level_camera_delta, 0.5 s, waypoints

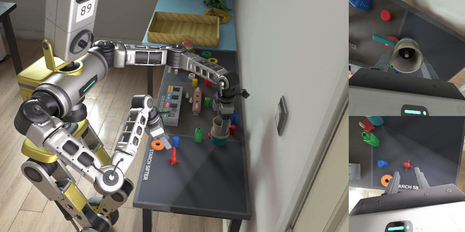R 13 900 985, 43 90 7, 17 0 -99, 40. L 235 895 1099, 0 100 0, 8 0 -100, 72. Base. Camera 1022, 3 62 79, 100 -5 0

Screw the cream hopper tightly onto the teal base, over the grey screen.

R503500495500497499500 L483480475500569500490 B500500500
